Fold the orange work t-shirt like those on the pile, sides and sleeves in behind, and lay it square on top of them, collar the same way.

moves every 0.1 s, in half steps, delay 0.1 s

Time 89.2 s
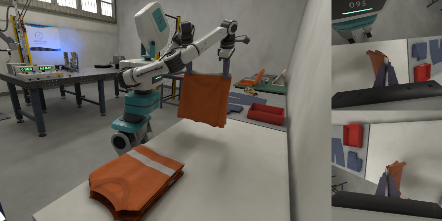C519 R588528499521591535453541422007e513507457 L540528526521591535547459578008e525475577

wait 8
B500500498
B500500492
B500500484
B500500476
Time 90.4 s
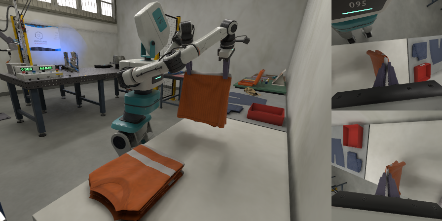C519 R587528497522591534452541422007e511507455 L540528525521591535548459578008e526475576

R500498498 L500500498 B500500468
B500500460
R500500498 L498500498 B500500453
B500500446
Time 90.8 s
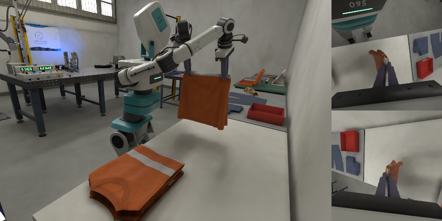C519 R580528483525591532444541428007e499507449 L537528516525591532556459572008e528475567

R498500498 L500498498 B500500440
R498498498 B500500435
B500500430
L498500500 B500500426
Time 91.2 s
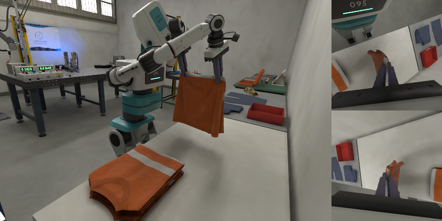C519 R565528460531591527431541440007e477507442 L528528501531591527569459560008e530475552

B500500423
B500500421
B500500420
B500500420
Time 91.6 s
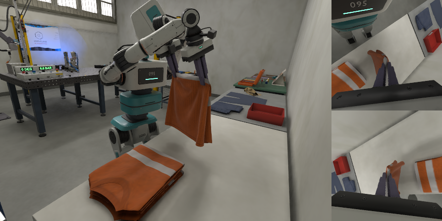C519 R539528436537591519419541458007e450507440 L514528485536591519581459542008e527475534

R498500500 B500500420
R498500500500502502500 B500500421
B500500423
B500500426
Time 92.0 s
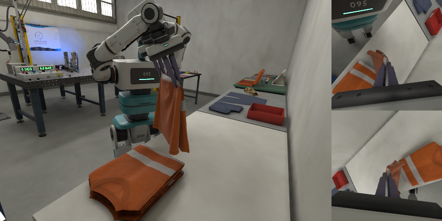C519 R508528419540591509411541480007e423507445 L496528473540591510589459521008e521475517

B500500429
B500500434
R502500500 B500500440
B500500446
